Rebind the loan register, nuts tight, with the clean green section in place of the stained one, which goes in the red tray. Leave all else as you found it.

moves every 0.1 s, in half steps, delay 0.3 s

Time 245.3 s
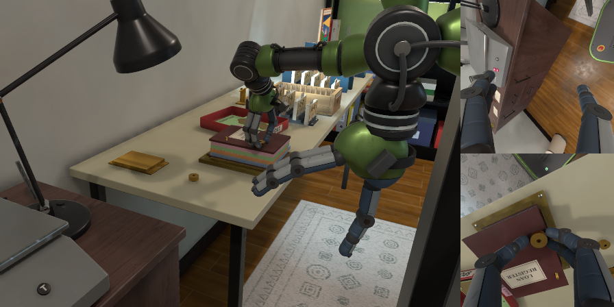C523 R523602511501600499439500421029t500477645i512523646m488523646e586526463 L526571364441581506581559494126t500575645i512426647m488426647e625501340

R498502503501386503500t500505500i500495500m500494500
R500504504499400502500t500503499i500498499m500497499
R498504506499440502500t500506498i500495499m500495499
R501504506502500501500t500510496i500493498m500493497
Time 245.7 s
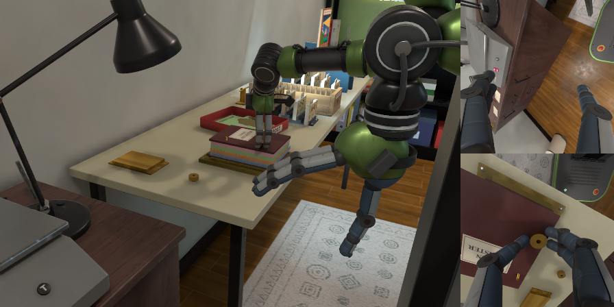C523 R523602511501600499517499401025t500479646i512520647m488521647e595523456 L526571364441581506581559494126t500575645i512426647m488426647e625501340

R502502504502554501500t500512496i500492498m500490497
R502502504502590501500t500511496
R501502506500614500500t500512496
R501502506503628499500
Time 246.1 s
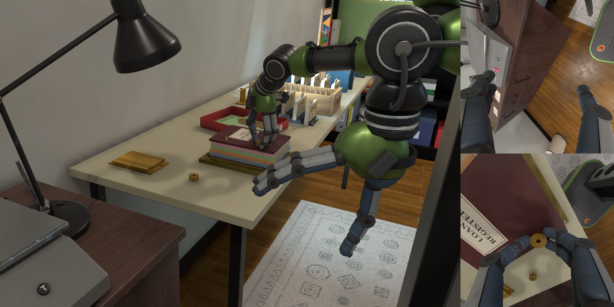C523 R522602511501600499554499416019t500482645i512517646m488519647e597522452 L526571364441581506581559494126t500575645i512426647m488426647e625501340

R501502506503636499500
R502502504501638498500m500491497
R502502504501638498500
R502502504499638497500t500505498i500497499m500495498
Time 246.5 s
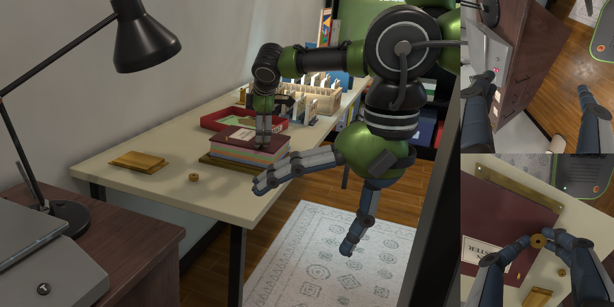C523 R523602511500600499495499400017t500482645i512515646m488517646e594523458 L526571364441581506581559494126t500575645i512426647m488426647e625501340

R501502503499638497500t500499500i500499500m500499500
R502502504499588497500t500498500i500501500m500501500
R501502506499500497500t500497500i500502500m500502500
R501502506499420497500t500497500i500504500m500504500
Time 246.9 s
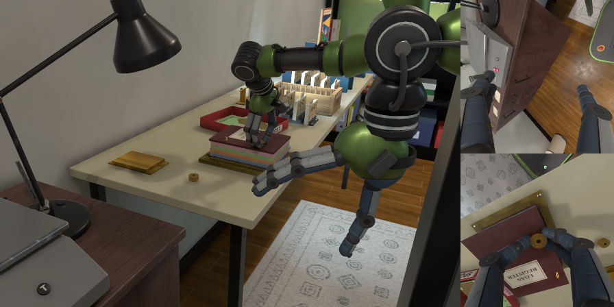C523 R523602511499600500417499445018t500483645i512516646m488518647e580526466 L526571364441581506581559494126t500575645i512426647m488426647e625501340

R500502504498378499500t500495500i500506500m500505500
R500502504500366500500t500495500i500507500
R500504504500364500500i500504500
R498504503500364500500t500504500i500496500m500494499
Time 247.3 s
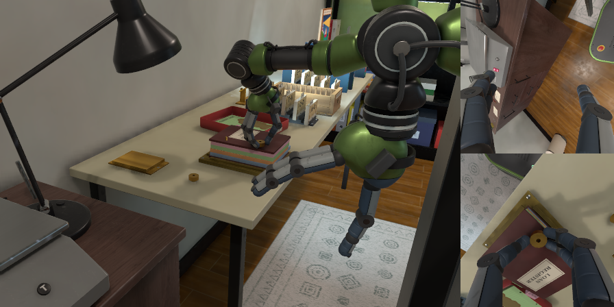C523 R523602511500600500413499451023t500480645i512519646m488520647e580526466 L526571364441581506581559494126t500575645i512426647m488426647e625501340

R498504503499362502500t500504500i500495500
R498504503499370502500t500504500
R500504504501386503500t500504500i500495500m500496500
R500504504501400503500t500501500i500499500m500499500
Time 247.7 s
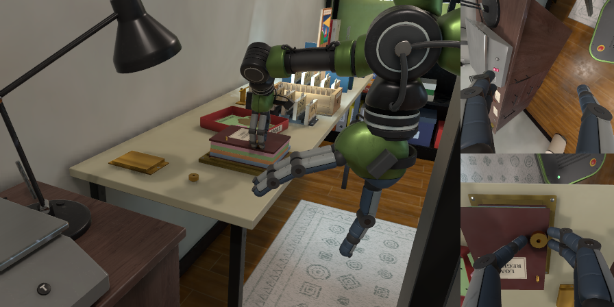C523 R523602511501600499476499403031t500476645i512523646m488524647e591524460 L526571364441581506581559494126t500575645i512426647m488426647e625501340

R501504506501440503500t500504499i500497499m500497499
R501504506499502502500t500508497i500495498m500494498
R502504504499554502500t500510496i500493497m500492497
R501504506500590500500t500507497i500495498m500494498
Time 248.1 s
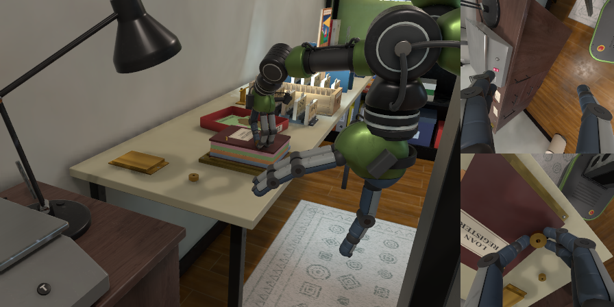C523 R522602511501600500552499415021t500480645i512518646m488518646e597521452 L526571364441581506581559494126t500575645i512426647m488426647e625501340

R501502506500614500500t500507498i500496499
R502502504501628498500m500495499
R502502504503636499500
R502502504501636498500t500508497i500495498m500493498
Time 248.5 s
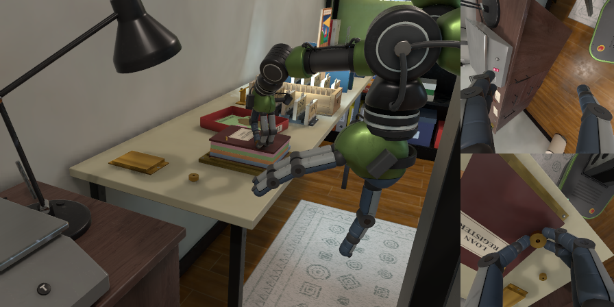C523 R522602511500600499524499403018t500482644i512516645m488517646e596523456 L526571364441581506581559494126t500575645i512426647m488426647e625501340

R503502502501638498500t500509497i500493498m500492497
R502502501499638497500t500504499i500496499m500496499
R502502501499636497500t500499500i500499500m500499500
Rt500498500i500501500m500502500
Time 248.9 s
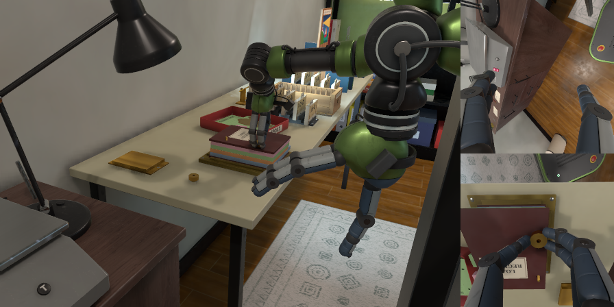C523 R523602511500600500455500411018t500483644i512517646m488517646e589525462 L526571364441581506581559494126t500575645i512426647m488426647e625501340

R501502503498498499500t500497500i500503500m500503500
R500504504498420499500t500496500i500504500m500504500
R500504504499376502500t500496500i500504500m500504500
R500504504499366502500
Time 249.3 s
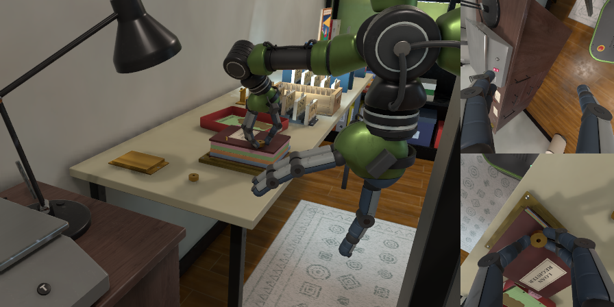C523 R523602511500600500405500469021t500481645i512518646m488519647e578527467 L526571364441581506581559494126t500575645i512426647m488426647e625501340

R500502504499362502500t500497500i500503500m500502500
R498502503500362500500t500503501i500496500m500495500
R498504503500362500500t500503501m500495500
R498504503499372502500m500495500
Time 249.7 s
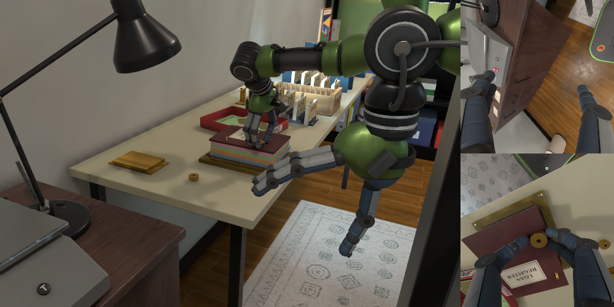C523 R523602511500600499439500421028t500477645i512522646m488523647e586526463 L526571364441581506581559494126t500575645i512426647m488426647e625501340

R498504503499386502500t500505500i500496500m500496500
R500504504499400502500t500503499i500498500m500498499
R500504504501440503500t500507497i500496498m500495498
R501504506501500503500t500510495i500493497m500492497
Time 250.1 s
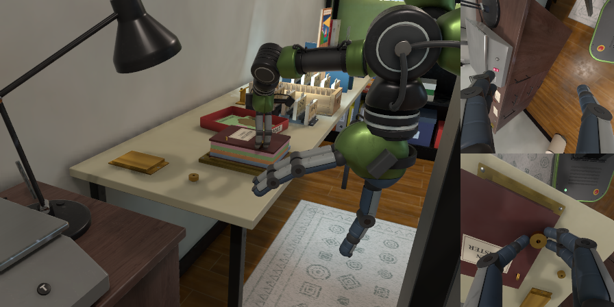C523 R523602511502600499525499403022t500479646i512518646m488519647e596522455 L526571364441581506581559494126t500575645i512426647m488426647e625501340

R502504504501552503500t500510496
R502502504499590502500t500507498i500496499m500494498
R501502506500614500500t500508498i500496499m500494498
R501502506503628499500t500509497i500495499m500493498
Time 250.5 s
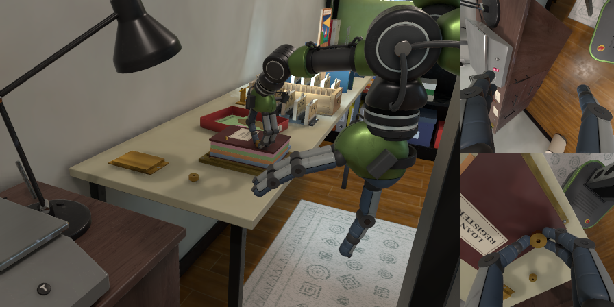C523 R522602511501600500553499415018t500482645i512516646m488517646e597522452 L526571364441581506581559494126t500575645i512426647m488426647e625501340

R502502504503636499500t500508497i500496499m500494498
R502502504501636498500t500508497i500494498m500492498
R502502504500638500500t500509497i500493498m500491497
R502502501499636497500t500505499i500496499m500495499
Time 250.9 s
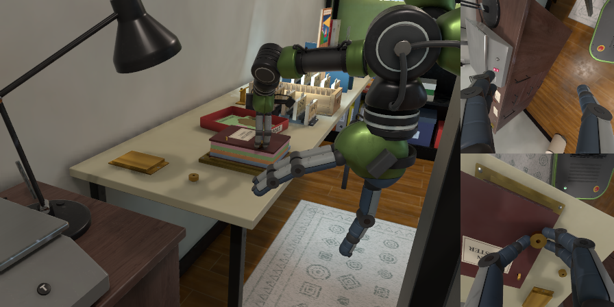C523 R523602511500600499495499400017t500482645i512516646m488517646e594523458 L526571364441581506581559494126t500575645i512426647m488426647e625501340

R502502501499638497500t500499500i500499500m500499500
R501502503499588497500t500498500i500501500m500501500
R500502504498500499500t500497500i500503500m500503500
R500504504497418501500t500496500i500504500m500504500
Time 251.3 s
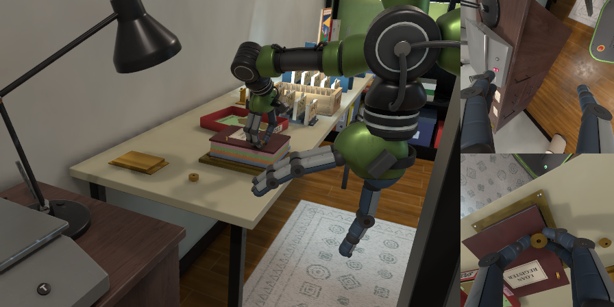C523 R523602511499600500423499437017t500483645i512517646m488517646e583526465 L526571364441581506581559494126t500575645i512426647m488426647e625501340

R500504504497376501500t500496500i500504500
R501504503500366500500m500503500
R498502503500364500500t500498500i500502500
R498504503499362502500t500503501i500496500m500495500
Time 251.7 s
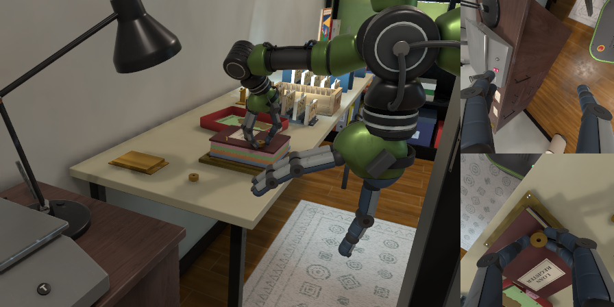C523 R523602511500600500413500451023t500480645i512520646m488520647e580526466 L526571364441581506581559494126t500575645i512426647m488426647e625501340

R498504503499362502500
R498504503499370502500
R498504503499386502500t500501500i500501500m500499500
R500504504499400502500t500503499i500498500m500497499
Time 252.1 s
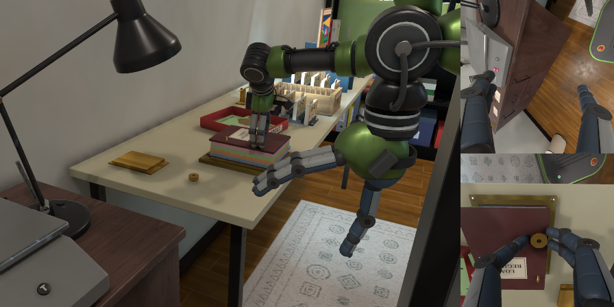C523 R523602511501600499476500403028t500477645i512522646m488522647e591524460 L526571364441581506581559494126t500575645i512426647m488426647e625501340

R500504504499424502500t500507497i500495499m500494498
R500502507501454503500t500511496i500492498m500492497
Ri500493497m500492497
R501502506t500507498i500496499m500493498
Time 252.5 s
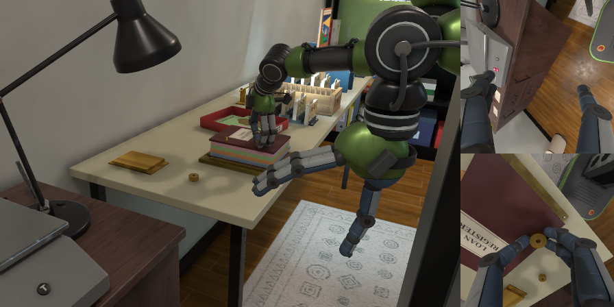C523 R522602511502600499546499411022t500480646i512519646m488518647e597522453 L526571364441581506581559494126t500575645i512426647m488426647e625501340

Rt500506498
Ri500496499
hold
R501504506498506499500
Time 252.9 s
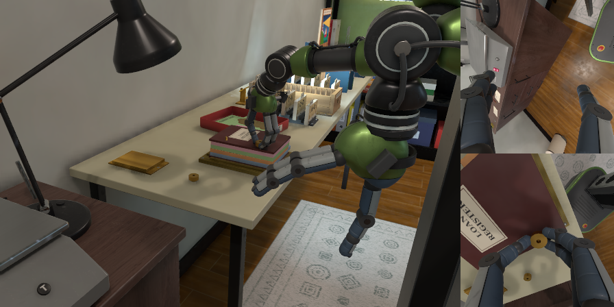C523 R522602511501600500563500422018t500483645i512517646m488518647e597521451 L526571364441581506581559494126t500575645i512426647m488426647e625501340

R502504504498530499500
R502502504498560499500
R502502504500584500500
R501502506502604501500t500508497i500495498m500492497
R501502506503622499500t500509497
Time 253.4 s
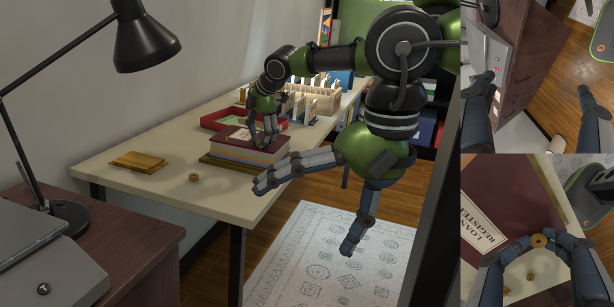C523 R522602511501600499551499414018t500482645i512516646m488517646e597522452 L526571364441581506581559494126t500575645i512426647m488426647e625501340

R502502504503632499500t500507498i500496499m500493498
R502502504501636498500
R502502504501638498500t500508497i500495498m500492497
R501502503499638497500t500506498i500495499m500493498
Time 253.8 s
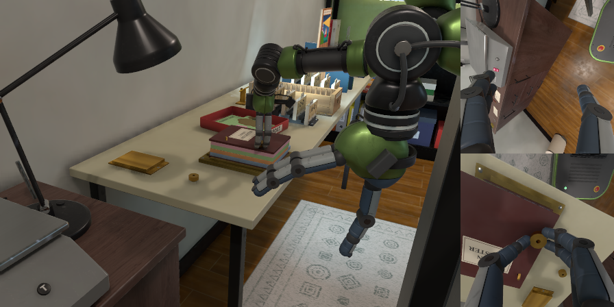C523 R523602511500600499494499400017t500482645i512516646m488517646e595523457 L526571364441581506581559494126t500575645i512426647m488426647e625501340

R502502501499638497500t500502499i500498499m500497499
R502502501498622499500t500499500i500501500m500501500
R501502503498544499500t500497500i500502500m500502500
R500502504498456499500t500496500i500503500m500503500
